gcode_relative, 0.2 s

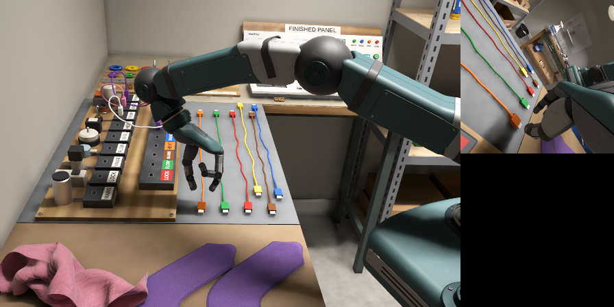R 459 359 65, -29 14 -95, -43 -90 0, 14, tips 15 26 125, 15 67 126, 6 44 74. Base. Camera -297 667 608, 78 -38 -49, -41 -91 6

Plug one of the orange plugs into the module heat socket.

G91 G1 X1.1 Y0.2 Z-9.4 A0.0 B0.0 C0.0 S13.5
